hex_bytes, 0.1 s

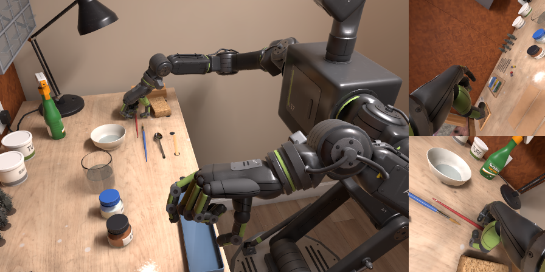R -253 650 1060, -1 100 -1, -98 -1 -22, 13, tips 17 27 106, 18 66 107, 6 43 74, -10 40 66, -22 39 59. L -11 379 314, -45 83 -33, 89 39 -22, 39, tips 15 -10 115, 15 -84 117, 6 -44 74, -10 -41 66, -21 -39 59. Camera 651, 0 57 82, 100 0 0

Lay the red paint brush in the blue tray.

8037FE80A800800800DDE80080080080080080080080080080080080080080080080080080080080080095E800800800800800800800800800800800800800800800
